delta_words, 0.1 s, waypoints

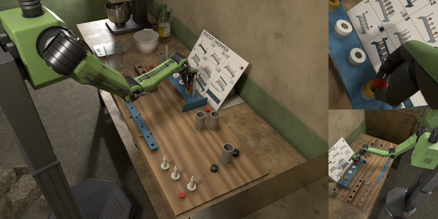R 134 850 1153, 12 99 -7, 53 0 85, 17, tips 15 31 124, 24 63 125, 7 63 124, -11 43 56. Base. Camera 969, 0 66 75, 100 0 0

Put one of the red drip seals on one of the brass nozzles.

R down 5 near 3 cw 2 tipleft 1 close 14t501509497i499496499m500495498r500500500 B500500500
